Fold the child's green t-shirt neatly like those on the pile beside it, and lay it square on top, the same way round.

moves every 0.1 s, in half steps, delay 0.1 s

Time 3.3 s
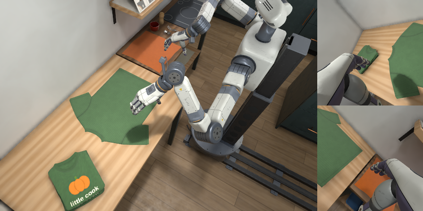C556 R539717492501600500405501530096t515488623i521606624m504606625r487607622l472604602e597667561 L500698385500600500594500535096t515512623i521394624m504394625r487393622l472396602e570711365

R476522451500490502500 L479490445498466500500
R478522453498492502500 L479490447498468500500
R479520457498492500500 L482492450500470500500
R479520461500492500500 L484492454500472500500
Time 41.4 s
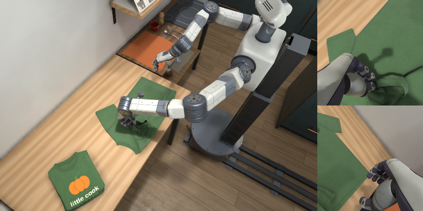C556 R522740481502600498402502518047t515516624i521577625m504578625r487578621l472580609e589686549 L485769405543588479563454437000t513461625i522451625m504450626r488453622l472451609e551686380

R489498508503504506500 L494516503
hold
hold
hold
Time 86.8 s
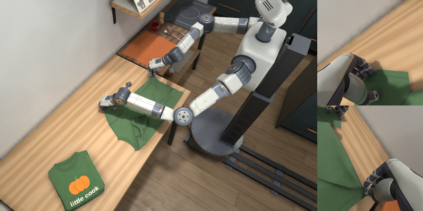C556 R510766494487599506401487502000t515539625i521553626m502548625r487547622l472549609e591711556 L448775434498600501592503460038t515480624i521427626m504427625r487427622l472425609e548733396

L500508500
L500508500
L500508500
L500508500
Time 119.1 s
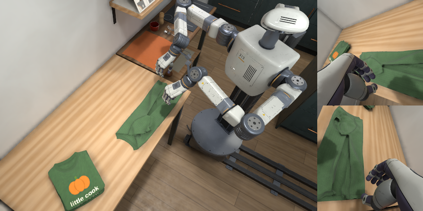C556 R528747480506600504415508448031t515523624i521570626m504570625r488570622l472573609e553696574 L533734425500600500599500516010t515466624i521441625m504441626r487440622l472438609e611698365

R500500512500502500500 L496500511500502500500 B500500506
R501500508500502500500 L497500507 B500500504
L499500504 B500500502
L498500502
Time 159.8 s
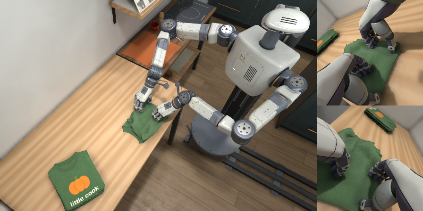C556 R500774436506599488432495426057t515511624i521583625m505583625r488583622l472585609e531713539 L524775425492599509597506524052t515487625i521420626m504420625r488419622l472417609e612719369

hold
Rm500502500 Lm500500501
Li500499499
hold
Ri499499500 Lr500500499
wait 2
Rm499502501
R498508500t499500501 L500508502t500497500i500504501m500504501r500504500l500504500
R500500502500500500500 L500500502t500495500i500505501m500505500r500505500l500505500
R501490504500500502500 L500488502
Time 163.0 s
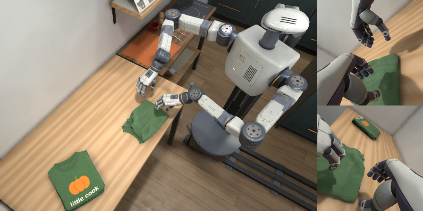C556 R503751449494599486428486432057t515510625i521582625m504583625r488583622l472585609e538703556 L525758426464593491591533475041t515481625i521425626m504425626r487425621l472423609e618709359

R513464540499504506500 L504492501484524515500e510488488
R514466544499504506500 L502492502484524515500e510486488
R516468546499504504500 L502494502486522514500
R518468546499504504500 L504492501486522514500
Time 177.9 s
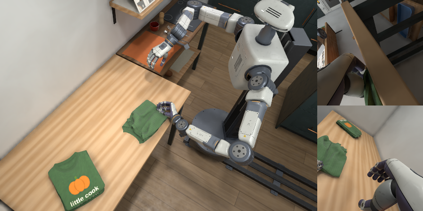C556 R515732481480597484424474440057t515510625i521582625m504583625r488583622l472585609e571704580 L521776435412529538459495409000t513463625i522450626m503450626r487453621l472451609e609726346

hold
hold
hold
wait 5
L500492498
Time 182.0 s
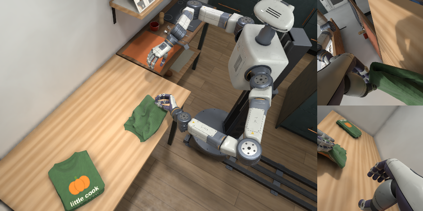C556 R515732480480597484424474440057t515510625i521582625m504583625r488583622l472585609e571704580 L517750429413531538459495409000t513464626i522451625m504451626r487453621l472451609e610710341

L484454478
L482454477500500502500
L479456473
L477458469t503479493i498511496
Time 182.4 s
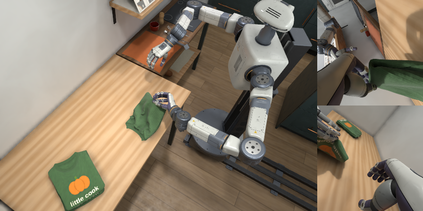C556 R515732480480597484424474440057t515510625i521582625m504583625r488583622l472585609e571704580 L514741425412530538459495409000t513464626i522451625m504451626r487453621l472451609e610706340

L478462467t504476491i498512495m501507496
L478466467t504473490i498514494m501508496
L478468467t504470488i497516493m501509495
L479472469t504468486i495516493m500510495
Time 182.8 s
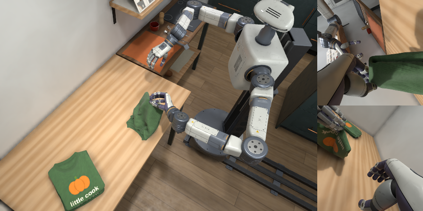C556 R515732480480597484424474440057t515510625i521582625m504583625r488583622l472585609e571704580 L509733418412530538459495409000t515463626i526451625m505451627r487453621l472451609e611703340

L479476473t504465484i494517492m500511494
L482480477i496519491
L487482480
L492488489
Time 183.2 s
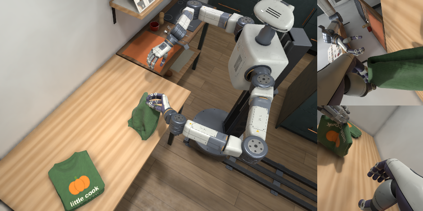C556 R514732480480597484424474440057t515510625i521582625m504583625r488583622l472585609e571704580 L505728412412530538459495409000t513462625i522450625m503451626r487453621l472451609e610702340

hold
L500500500
hold
hold
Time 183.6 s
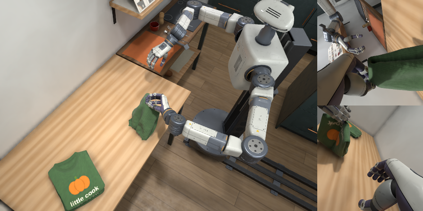C556 R515732480480597484424474440057t515510625i521582625m504583625r488583622l472585609e571704580 L504727412412530538459495409000t512460625i523450626m504454625r487453621l472451609e610702340

hold
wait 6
L497492494
L492482489
L489476484
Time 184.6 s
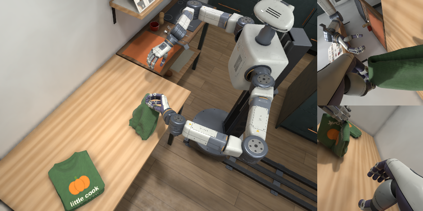C556 R515732480480597484424474440057t515510625i521582625m504583625r488583622l472585609e571704580 L504726411412530538459495409000t512460625i523450626m504454625r487453621l472451609e610702340

L489476484
L487472482
L484470478
L484470476
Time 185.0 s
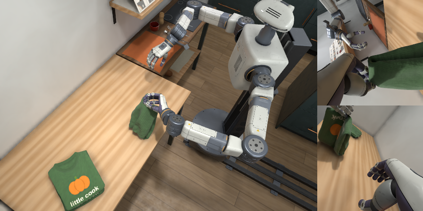C556 R515732480480597484424474440057t515510625i521582625m504583625r488583622l472585609e571704580 L501720407412530538459495409000t512460625i523450626m504454625r487453621l472451609e608701341

L484468476
L480466475500496502500
L477466473500490502500e494484501
L475464472500484502500
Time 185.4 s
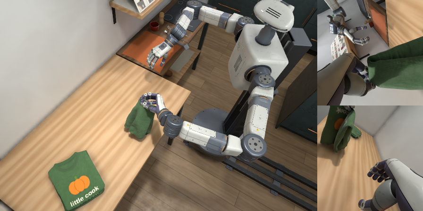C556 R515732480480597484424474440057t515510625i521582625m504583625r488583622l472585609e571704580 L497714402411529536461495408000t512460625i523450626m504454625r487453621l472451609e607700341

L473466472500480500500
L471470470498478500500
L467470471500478502500
L463472470500476502500
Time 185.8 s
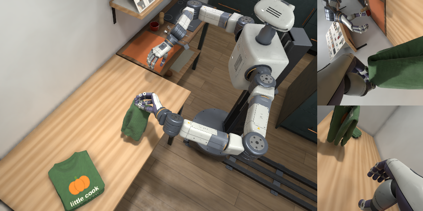C556 R515732480480597484424474440057t515510625i521582625m504583625r488583622l472585609e571703580 L491708396407529523474494404000t512460625i523450626m504454625r487453621l472451609e606697341

L461476470500474502500
L457478473500472502500
L455482473500472502500
L453484473499470504500
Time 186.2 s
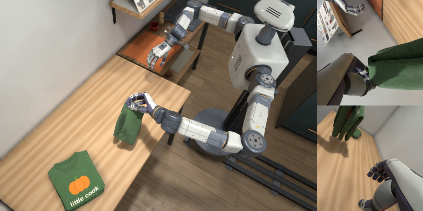C556 R515732480480597484424474440057t515510625i521582625m504583625r488583622l472585609e571703580 L481702388404528504495495400000t512460625i523450625m504454625r487453621l472451609e603694343

L454486477499470504500
L454490479500470502500
L452492482500470502500
L453496484500470502500
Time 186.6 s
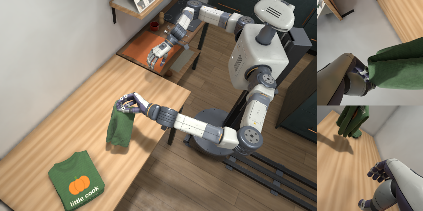C556 R515732480480597484424474440057t515510625i521582625m504583625r488583622l472585609e571703580 L473700383405526486514495401000t512460625i523450625m504454625r487453621l472451609e600691345

L453498488500472502500e470446525
L459498487500474502500
L466498489500478502500
L472498490500482502500e475440533
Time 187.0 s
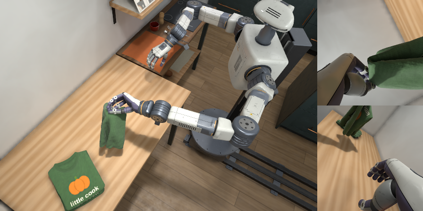C556 R514732480480597484424474440057t515510625i521582625m504583625r488583622l472585609e571704580 L464700380409525468532495405000t512460625i523450625m504454625r487453621l472451609e594681350

L475500494500484500500e477480522
L474502492500486500500e477520510
L474502490500484502500t506476490i497514494m501505497e477536506
L472502489500482502500t505484494i497510496m501503498e475540508
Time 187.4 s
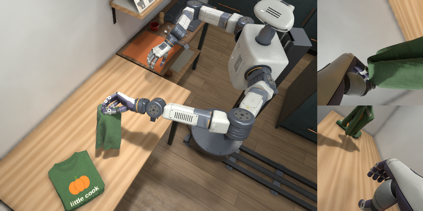C556 R515732480480597484424474440057t515510625i521582625m504583625r488583622l472585609e571704580 L458700378413524457544495410000t512460625i523450625m504454625r487453621l472451609e588677355

L470500491500482502500i497510496e472538513
L470500493500482502500t505480493i497512495m501505498
L473500494500486502500t506477491i498514494m501506497
L483500495500492502500t506474489i498515493m501507496
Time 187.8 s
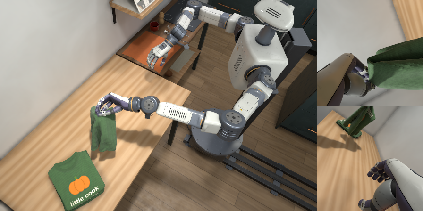C556 R514732480480597484424474440057t515510625i521582625m504583625r488583622l472585609e571704580 L452700376419523447554496416000t511460625i521450626m504453626r487453621l472451609e582684358

L493500497500496500500t507472488i498517493m501508496
Lt508470486i498519491m500509495
Lt508468485i498520491
hold
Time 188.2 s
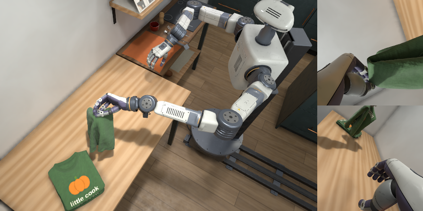C556 R515732480480597484424474440057t515510625i521582625m504583625r488583622l472585609e571704580 L451700376420523445556496417000t511460625i521450626m504453626r487453621l472451609e581684359

L500498500
hold
hold
hold
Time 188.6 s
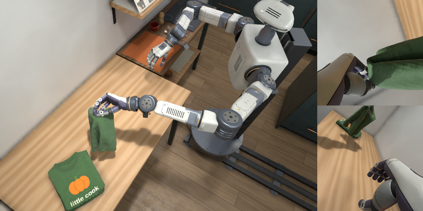C556 R515732480480597484424474440057t515510625i521582625m504583625r488583622l472585609e571704580 L451700376420523445555496417000t511459624i523450625m502453625r487453621l472451609e581684359

hold
hold
hold
hold
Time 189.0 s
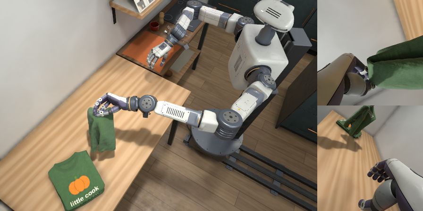C556 R514732480480597484424474440057t515510625i521582625m504583625r488583622l472585609e571704580 L451700376420523445555496417000t511459624i523450625m502453625r487453621l472451609e581684359

hold
hold
hold
hold
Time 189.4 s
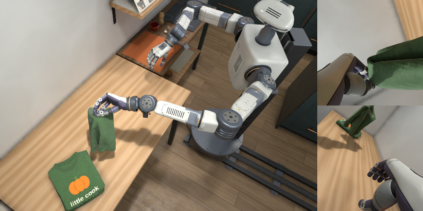C556 R515732480480597484424474440057t515510625i521582625m504583625r488583622l472585609e571704580 L451700376420523445555496417000t511459624i523450625m502453625r487453621l472451609e581684359

hold
hold
hold
hold
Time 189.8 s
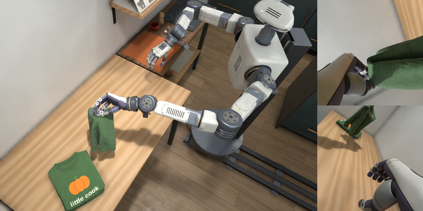C556 R515732480480597484424474440057t515510625i521582625m504583625r488583622l472585609e571704580 L451700376420523445555496417000t511459624i523450625m502453625r487453621l472451609e581684359

hold
hold
hold
hold
R500494500496502499500 L498500498
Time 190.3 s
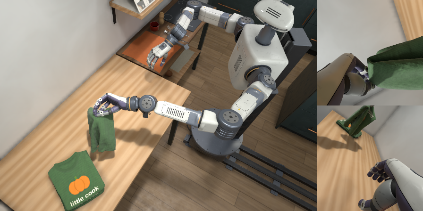C556 R515732480480597484424474440057t515510625i521582625m504583625r488583622l472585609e571704580 L451700376420523445555496417000t511459624i523450625m502453625r487453621l472451609e581684359

R498488502489506496500 L493500497500498500500e494512503
R498484502487508492500 L491498497e494518503
R498482502485510492500 L491500495500498500500
R498480502483510493500 L489498494498496500500
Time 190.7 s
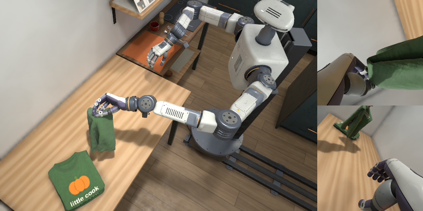C556 R514729480483596478421473445057t515510625i521582625m504583625r488583622l472585609e572704581 L450700375420523445556496417000t511459624i523450625m502453625r487453621l472451609e580686359

R498478502480510491500 L489498494
R498476502480512489500 L487498496500496500500
R496474503478514489500 L487498494500496502500
R498474502476514490500 L487498492500496500500
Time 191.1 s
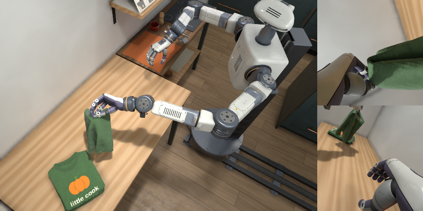C556 R514724480486593466415471456057t515510625i521582625m504583625r488583622l472585609e573705583 L447700374422523442559496419000t511459624i523450625m502453625r487453621l472451609e577686362

R498474502476514490500 L487498492500496500500
R498472502476514488500 L485496492500494500500
R496470503474514488500 L485498492
R496472503474514488500 L485498492500496500500
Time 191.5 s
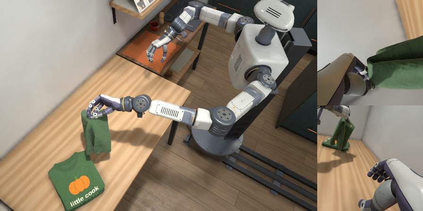C556 R514719480489587451409472470057t515510625i521582625m504583625r488583622l472585609e575707585 L444699372424523440561496421000t511459624i523450625m502453625r487453621l472451609e575686365

R498472502474514488500 L484498490500494500500
R500472502476516488500 L485498492
R498472502476514488500 L485498492500496500500
R498474502476514488500 L487498492500496500500
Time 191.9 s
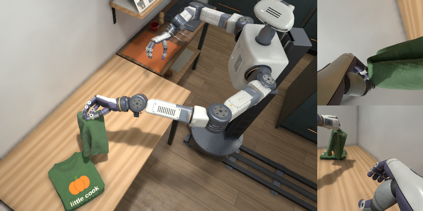C556 R513712480490577437404475485057t515510625i521582625m504583625r488583622l472585609e576709586 L441699370426523437564496423000t511459624i523450625m502453625r487453621l472451609e572686368

R498476502476514490500 L487498494500496500500
R498476502478512491500 L487500494500496500500
R500478502480510491500 L487500494498496500500
R498480502482510491500 L489498494498496500500
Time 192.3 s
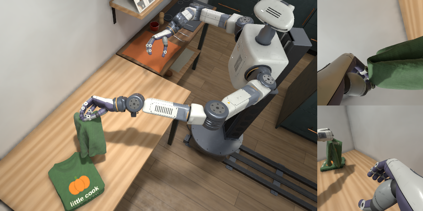C556 R513707480489568427402480496057t515510625i521582625m504583625r488583622l472585609e577711586 L439699369427523436565496425000t511459624i523450625m502453625r487453621l472451609e570686371

R498482500485510492500 L491498495500496502500
R500484500487510494500 L491498495
R502486500487508494500 L493500495500498500500
L495498497
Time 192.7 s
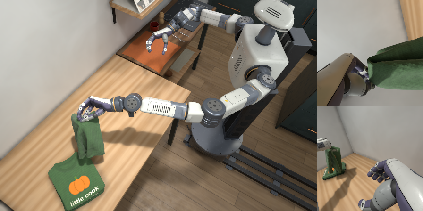C556 R513703480487559420401486506057t515510625i521582625m504583625r488583622l472585609e577712586 L436699367429523434568497426000t511459624i523450625m502453625r487453621l472451609e568686374

R500498500
hold
hold
hold
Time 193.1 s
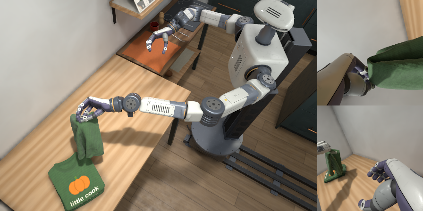C556 R513702480487557419401488508057t515510625i521582625m504583625r488583622l472585609e577713586 L436698367429523433568496427000t511459624i523450625m502453625r487453621l472451609e567686374

hold
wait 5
R500500498 L502500498
R499500496 L503500493500498500500 B500500499
R501500492500498500500 L504500489 B500500497
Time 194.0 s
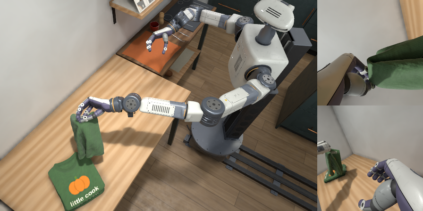C556 R513702480487557419401488508057t515510625i521582625m504583625r488583622l472585609e577713586 L436698367429523433568496427000t511459624i523450625m502453625r487453621l472451609e567686374

R500500490 L506500487500498500500 B500500495
R500500488500498500500 L509500482500498500500e508496488 B500500494
R500500486500496500500 L512500478500496500500e512492486 B500500493
R499500482 L515498471 B500500492
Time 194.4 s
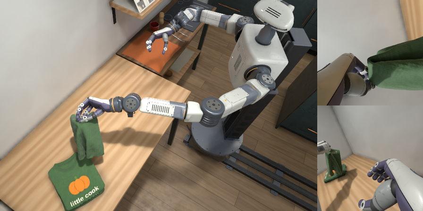C556 R513702480487557419401488508057t515510625i521582625m504583625r488583622l472585609e577713585 L436699367429523433568496427000t511459624i523450625m502453625r487453621l472451609e567686374

R499498480500496500500 L517498469500496500500 B500500490
R500498476500496500500 L518498464500496500500 B500500489
R500500474500494500500 L520500462500494500500 B500500488
R499500472500494500500 L523500456500494500500 B500500486
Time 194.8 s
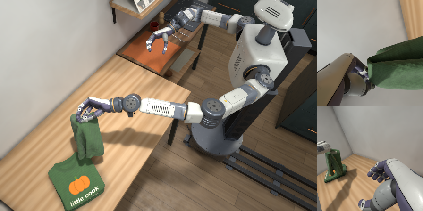C556 R513702479487557419401488507057t515510625i521582625m504583625r488583622l472585609e578713585 L436698367429523433568497427000t511459624i523450625m502453625r487453621l472451609e567686372

R499500468500494500500 L525500453500494500500 B500500485
R498500466500494500500 L526500449500494500500 B500500484
R500500464500492500500 L528500447500492500500 B500500483
R500500464500492500500 L531500442500492500500 B500500482
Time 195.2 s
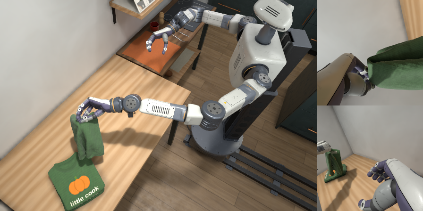C556 R513702479487557419401488507057t515510625i521582625m504583625r488583622l472585609e580712584 L436699367429523433568497427000t511459624i523450625m502453625r487453621l472451609e567687369

R501500459500492500500 L533498440500492500500e531494466 B500500481
R499500458500492500500 L534498436500492500500 B500500481
R499500456500492500500 L534498434500490500500 B500500480
R500500453500492500500 L535500431500490500500 B500500479
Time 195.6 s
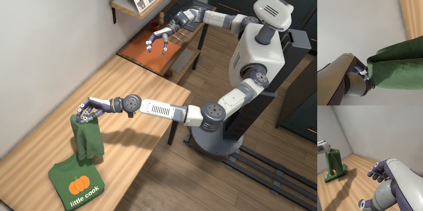C556 R513702479487557419401488507057t515510625i521582625m504583625r488583622l472585609e582712582 L437698366429523433568497427000t511459624i523450625m502453625r487453621l472451609e567687367

R500500453500490500500 L537500429500490500500 B500500477
R500500451500490500500 L540500426500490500500 B500500477
R500500451500490500500 L540500426500490500500 B500500476
R500500449500490500500 L540500424500490500500e538502463 B500500476
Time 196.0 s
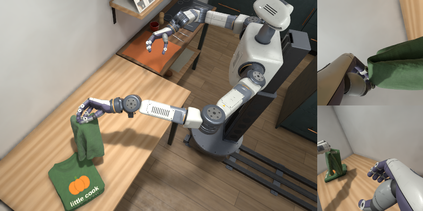C556 R513702479487557419401488507057t515510625i521582625m504583625r488583622l472585609e584712581 L437698366430523433569497427000t511459624i523450625m502453625r487453621l472451609e567688366

R500500449500490500500 L540500424500490500500e537496465 B500500476
R499498447498490500500 L542498422500490500500e539500465 B500500476
R499500445500490500500 L544500422500490500500 B500500475
R499498445500490500500 L543500420500488500500 B500500475
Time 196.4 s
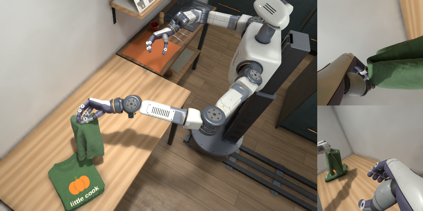C556 R513702479487557419401488507057t515510625i521582625m504583625r488583622l472585609e587711579 L437698366429523433568497427000t511459624i523450625m502453625r487453621l472451609e567689365

R501500447500488500500 L543500420500488500500 B500500475
R499502447500490500500 L543498418500488500500 B500500475
R499500447500490500500 L542498422500490500500 B500500475
R501498447500490500500 L542500422500490500500 B500500475
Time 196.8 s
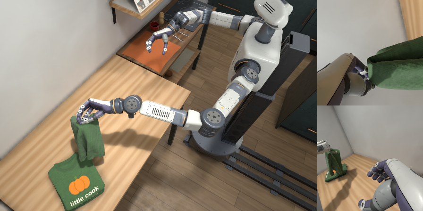C556 R513702478488557419401488507057t515510625i521582625m504583625r488583622l472585609e590710577 L437698365430523433569497427000t511459624i523450625m502453625r487453621l472451609e567692364

R499500447500490500500 L543500420500490500500 B500500475
R499500447500490500500 L543498420498490500500 B500500475
R500500449500490500500 L542498422500488500500 B500500476
R500500449500490502500 L540500426500490500500 B500500476
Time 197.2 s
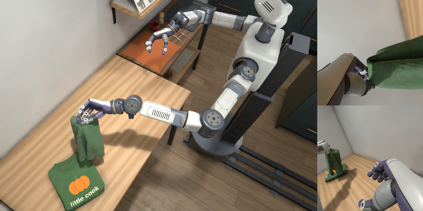C556 R513702478488557419401488507057t515510625i521582625m504583625r488583622l472585609e593709575 L437698365430523433569497427000t511459624i523450625m502453625r487453621l472451609e567694364

R500500449500490500500 L540500426500490500500 B500500476
R500500451500490500500 L539500429500490500500 B500500477
R500498453500490500500 L537500431500490500500 B500500478
R501500455500490500500 L535500433500490500500 B500500479
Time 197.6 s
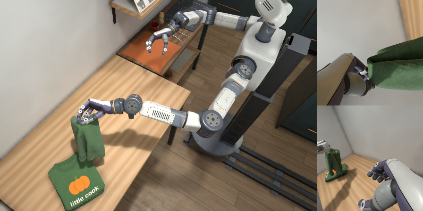C556 R513702478488557419401488506057t515510625i521582625m504583625r488583622l472585609e596708573 L437698365430523432569497427000t511459624i523450625m502453625r487453621l472451609e567696365

R501500455500492500500 L535500433500490498500 B500500480
R501500457498492500500 L534500436500492498500 B500500480
R499500460500492500500 L533500440500492500500 B500500481
R500500464500492500500 L529500444500492500500 B500500482
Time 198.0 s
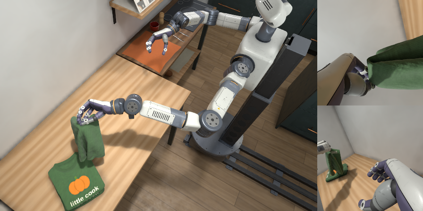C556 R513702478488557419401488506057t515510625i521582625m504583625r488583622l472585609e599707570 L437699364430524432569496428000t511459624i523450625m502453625r487453621l472451609e567698367

R500500464500494500500 L530498446498492500500e528510485 B500500483
R500500465500494500500 L526498451500494500500e526512487 B500500484
R499500470500494500500 L525500453500494500500e523518490 B500500485
R499500472500494500500 L523500458500494500500 B500500487
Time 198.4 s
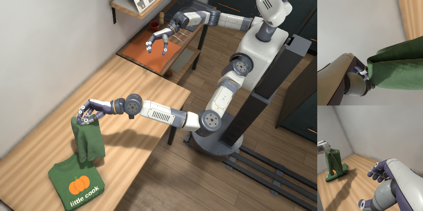C556 R513702478488557419401488506057t515510625i521582625m504583625r488583622l472585609e601706568 L437698364430523432569496428000t511459624i523450625m502453625r487453621l472451609e566701369

R500500474500496500500 L522500462500494500500 B500500488
R500500476500496500500 L518500464500496500500 B500500489
R501498480500496500500 L515498469500496500500 B500500490
R499500484500496500500 L514500473500496500500 B500500492
